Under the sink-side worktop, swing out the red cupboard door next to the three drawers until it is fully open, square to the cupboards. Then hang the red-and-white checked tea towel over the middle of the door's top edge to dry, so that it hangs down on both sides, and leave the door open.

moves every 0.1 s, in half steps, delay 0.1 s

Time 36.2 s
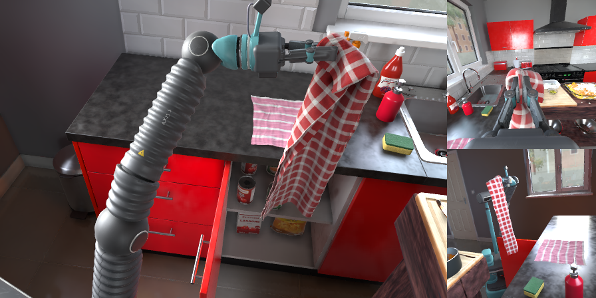C543 R548572397598487488488501401004e453652353

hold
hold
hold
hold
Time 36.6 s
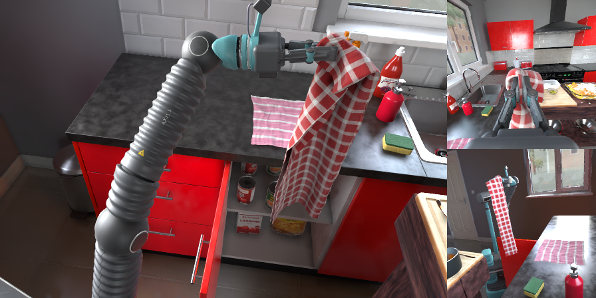C543 R548572397598487488488501401004e453652353

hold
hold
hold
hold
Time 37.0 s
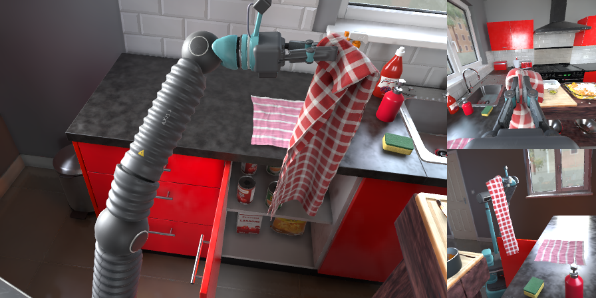C543 R548572397598487488488501401004e453652353

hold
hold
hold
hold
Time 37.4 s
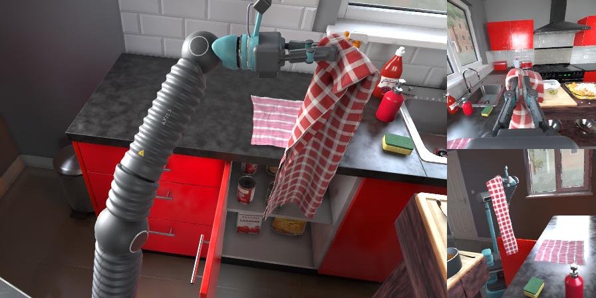C543 R548572397598487488488501401004e453652353

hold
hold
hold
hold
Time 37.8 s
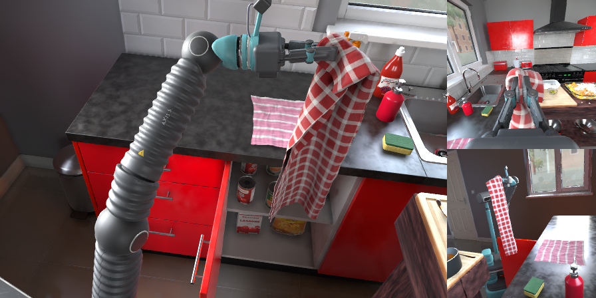C543 R548572397598487488488501401004e453652353

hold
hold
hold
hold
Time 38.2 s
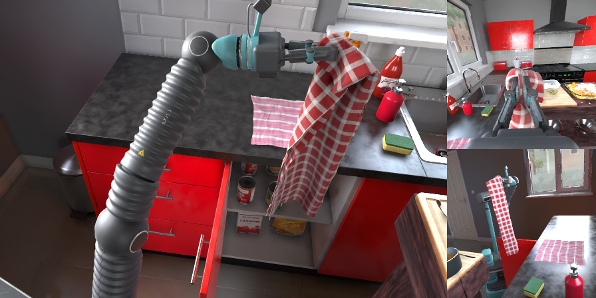C543 R548572397598487488488501401004e453652353

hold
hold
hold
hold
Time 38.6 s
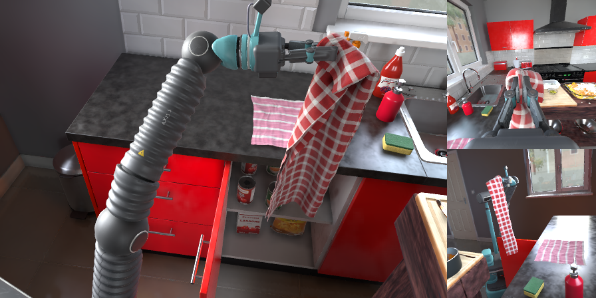C543 R548572397598487488488501401004e453652353

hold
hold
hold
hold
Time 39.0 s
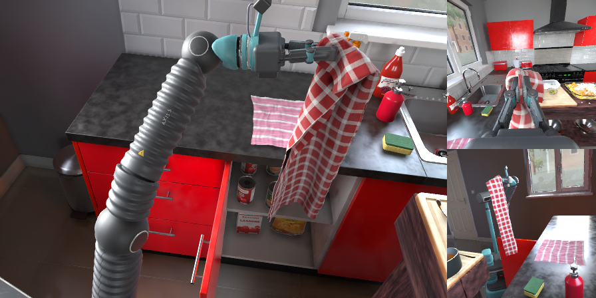C543 R548572397598487488488501401004e453652353

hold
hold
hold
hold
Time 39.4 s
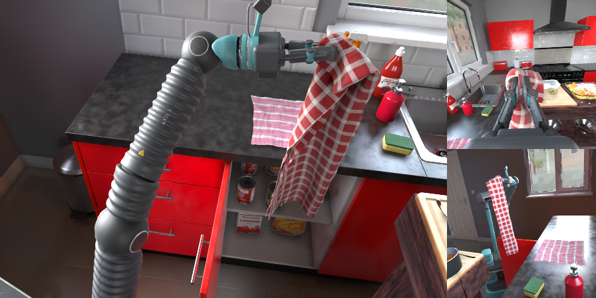C543 R548572397598487488488501401004e453652353

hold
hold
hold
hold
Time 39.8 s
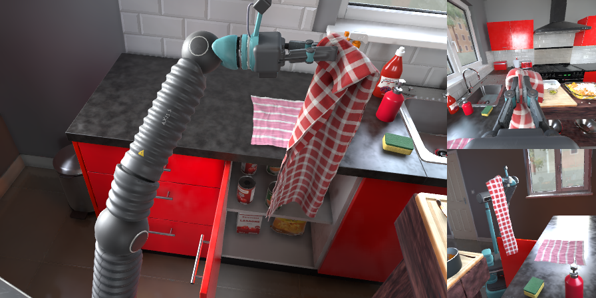C543 R548572397598487488488501401004e453652353

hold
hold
R496508501
R490518501500500502500
